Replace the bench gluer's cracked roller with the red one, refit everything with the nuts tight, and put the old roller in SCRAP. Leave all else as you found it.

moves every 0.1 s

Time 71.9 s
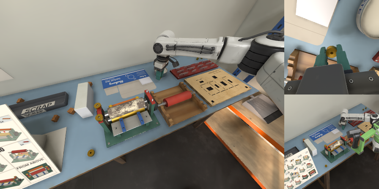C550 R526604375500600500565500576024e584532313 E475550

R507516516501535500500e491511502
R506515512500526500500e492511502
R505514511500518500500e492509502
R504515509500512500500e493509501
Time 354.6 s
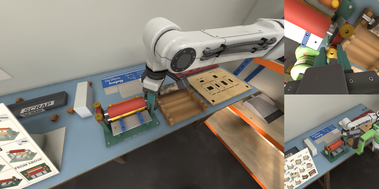C550 R507579311500600500555500583026e594520308 E475550

R501500499500556500500e502493499
R501500499500556500500
R501500499500557500500
R500500499500557500500e501492499
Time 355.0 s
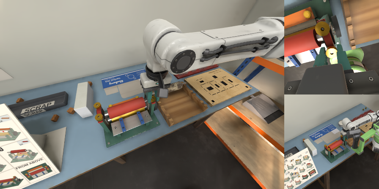C550 R508579311500600500599500516026e594519308 E475550

R500500499500557500500
R500500499500557500510
R500500499500557500508
R500500499500553500500
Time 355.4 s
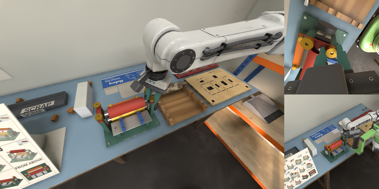C550 R508579311500600500578500438029e594516308 E475550

R500500499500534500500e501493499
hold
hold
hold
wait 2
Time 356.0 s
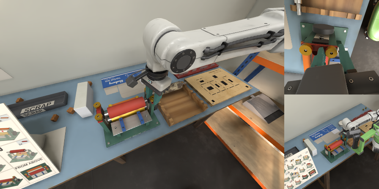C550 R508579311500600500564500423034e593514308 E475550

R500500500500478500500
R500500500500456500500
R500500500500448500500
R500499500500447500500e499505501
